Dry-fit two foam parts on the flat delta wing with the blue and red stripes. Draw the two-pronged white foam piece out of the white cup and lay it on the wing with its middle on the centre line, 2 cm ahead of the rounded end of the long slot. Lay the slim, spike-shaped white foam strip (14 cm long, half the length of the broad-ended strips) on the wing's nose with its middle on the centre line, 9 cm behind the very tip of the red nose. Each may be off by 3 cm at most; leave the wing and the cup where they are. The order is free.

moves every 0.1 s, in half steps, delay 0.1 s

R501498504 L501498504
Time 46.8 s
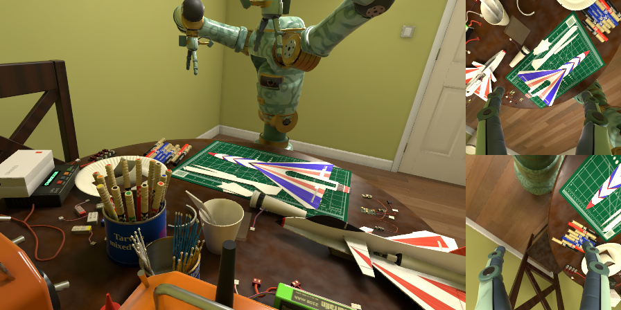C524 R467535487500600500538500407083t500451596i500549597e455500548 L516511405500600500462500593083t500550596i500451597e574479428

R501504502e496522495 L501504504e496510495
R501520502e491558490 L501520502e495534489
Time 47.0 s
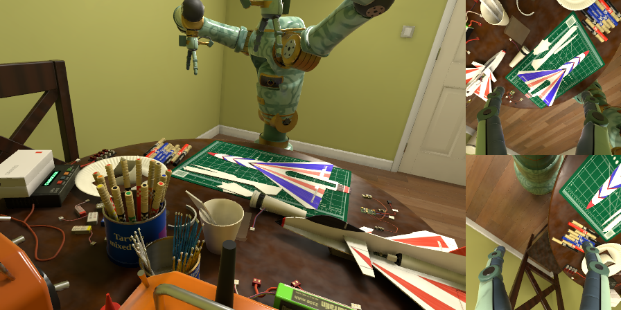C524 R467535487500600500538500407083t500450596i500549597e455500548 L516511405500600500462500593083t500550596i500451597e574479428

R501536502e490584486 L501536502e494554487
R501544502e490590486 L501542502e494562487
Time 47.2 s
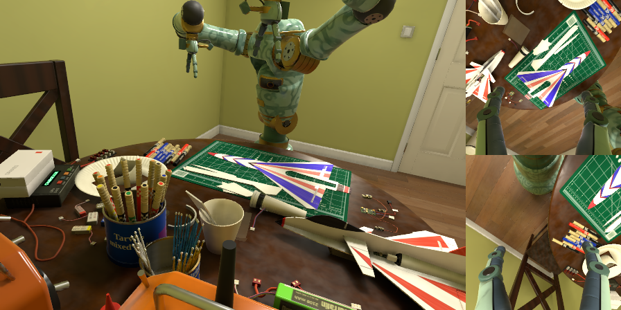C524 R467538487500600500538500407083t500450596i500549597e454506547 L516514405500600500462500593083t500550596i500451597e574483427

R501544504e492582486 L503542503e495560489
R503534503e494572485 L504534505e495554491
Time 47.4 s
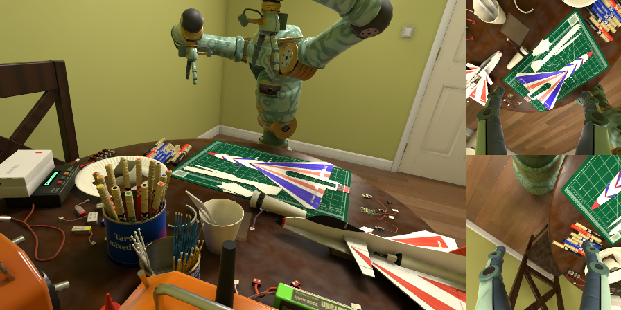C524 R467544487500600500538500407083t500450596i500549597e453516546 L516520405500600500462500593083t500550596i500451597e574490426

R503518503e498552486 L503518503e496536493
Re500528492 L503504503e496514495
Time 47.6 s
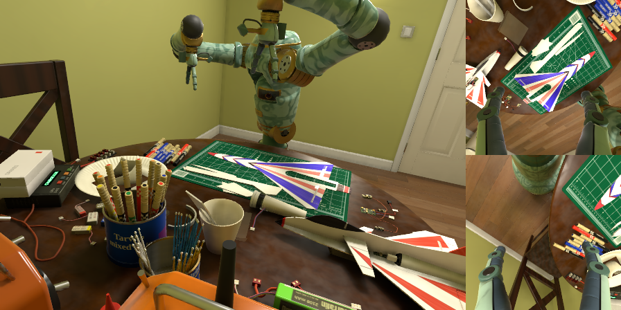C524 R467547487500600500538500407083t500450596i500549597e452524545 L516523405500600500462500593083t500550596i500451597e574496425

hold
hold
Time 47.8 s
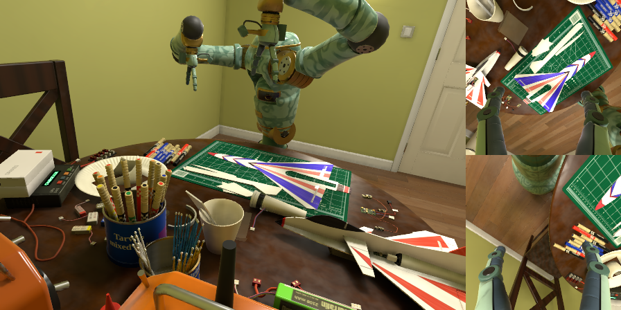C524 R467547487500600500538500407083t500450596i500549597e452527544 L516523405500600500462500593083t500550596i500451597e574498424

hold
hold
hold
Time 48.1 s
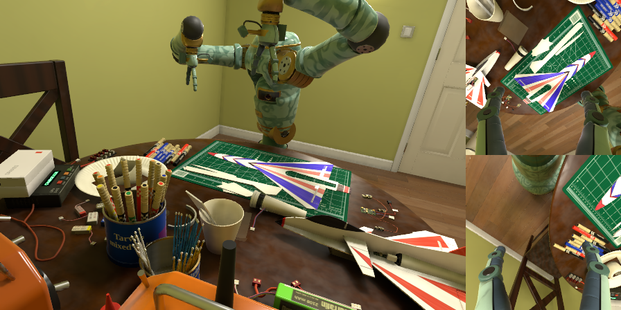C524 R467547487500600500538500407083t500450596i500549597e452527544 L516523405500600500462500593083t500550596i500451597e574498424

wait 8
L502498501500496500500
L503500495499488504500
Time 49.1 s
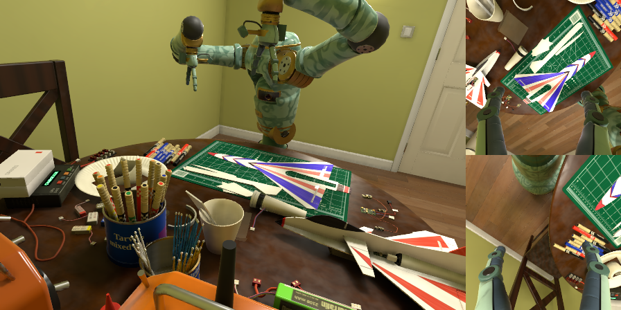C524 R467547487500600500538500407083t500450596i500549597e452527544 L516523405500600500462500592083t500550596i500451597e574498424

L504502486498476509500
L506504477499464511500
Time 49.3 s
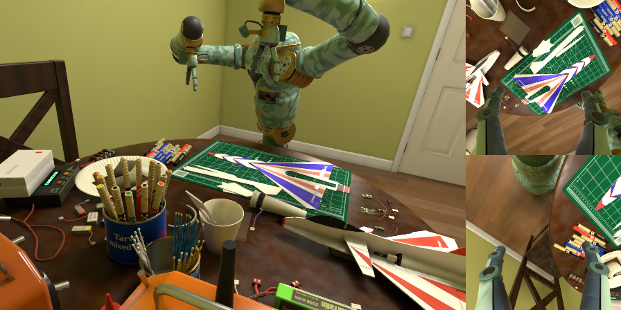C524 R467547487500600500538500407083t500450596i500549597e452527544 L516523404499600500458499591083t500550596i500451597e574498424

L506508469502452514500e507520494
L506512461503438518500e507530490
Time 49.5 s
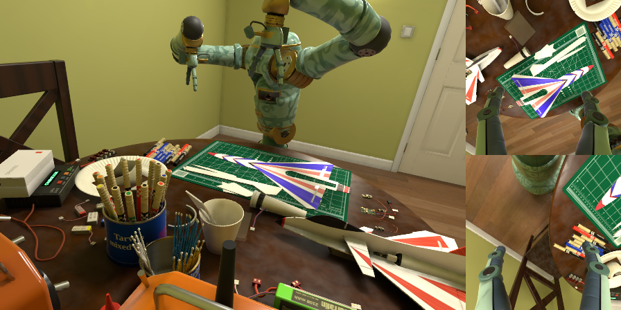C524 R467547487500600500538500407083t500450596i500549597e452527544 L517524401494600499443497582083t500550596i500451597e575500424

L508514454504428520500e507532490
L508518448509420523500e505534490
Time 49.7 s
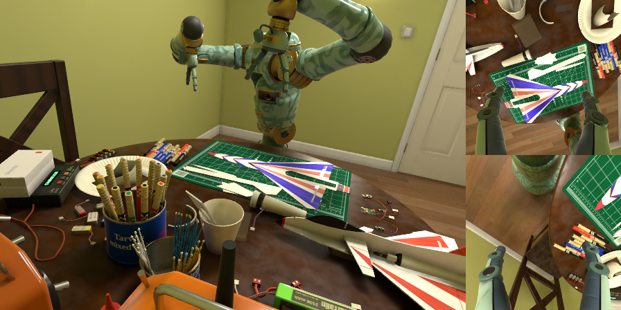C524 R467547487500600500538500407083t500450596i500549597e452527544 L517526396486599499424491564083t500550596i500451597e576503423

L505524445511412524500e503538489
L502530441515404525500e501542487
